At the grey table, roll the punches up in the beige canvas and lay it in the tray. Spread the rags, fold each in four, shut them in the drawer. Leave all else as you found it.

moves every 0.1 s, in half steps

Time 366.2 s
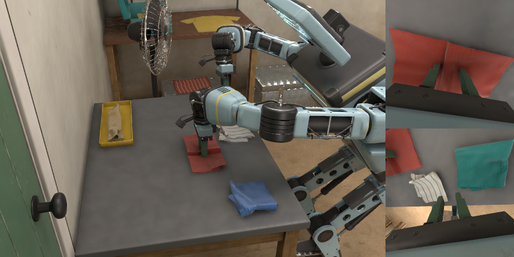C532 R527673590505596474484527595027e561639669 L504699528500600501484499599045e553633470

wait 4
L500510498
hold
L502512498498500498496
hold
L500512498500500500496
hold
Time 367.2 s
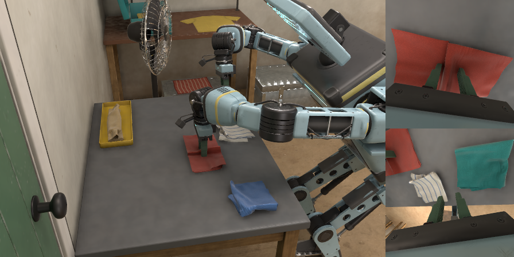C532 R527673590505596474484527595027e561639669 L504699528500600501484499599037e553633470

L500510498498500498497
hold
L502512500500500500496
hold
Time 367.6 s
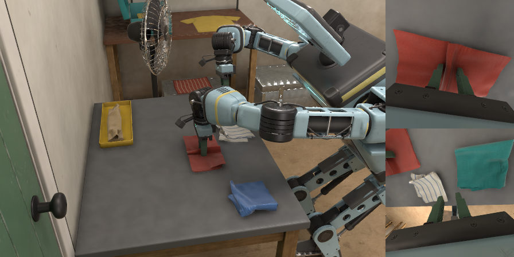C532 R527673590505596474484527595027e561639669 L504699528500600501484499599031e553633470

L500512498498500500497
L500510498498500498500
hold
hold
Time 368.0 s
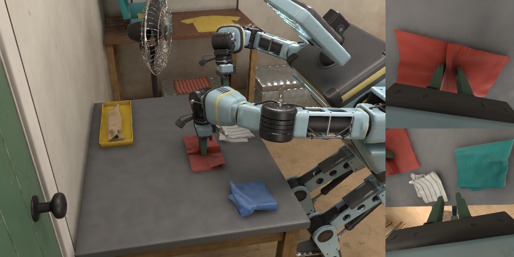C532 R527673590505596474484527595027e561639669 L504699528500600501484499599028e553633470

L502512498500500500496
hold
L500512498498500500496
hold
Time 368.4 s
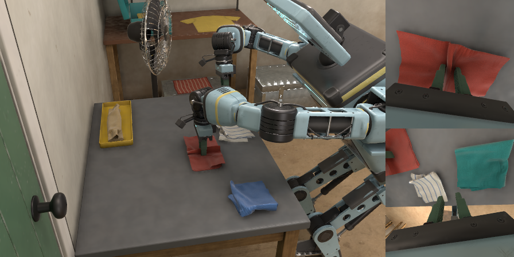C532 R527673590505596474484527595027e561639669 L504699528500600501484499599021e553633470

L500510500
hold
L502512500500500498496
hold
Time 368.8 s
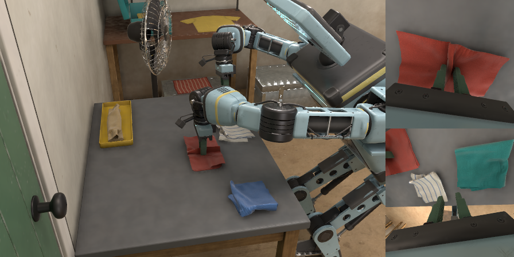C532 R527673590505596474484527595027e561639669 L504699528500600501484499599018e553633470

L500510498500500500496
hold
L502512500498500498497
hold
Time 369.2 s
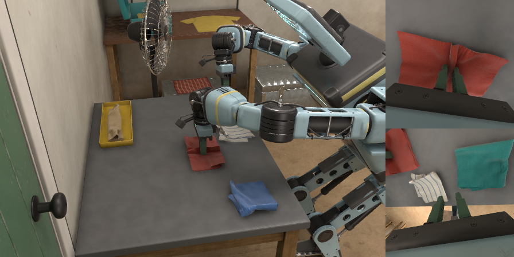C532 R527673590505596474484527595027e561639669 L504699528500600500483500599012e553633470

L502512500500500500497
L502510500500500500500
L500510500500500498497
hold
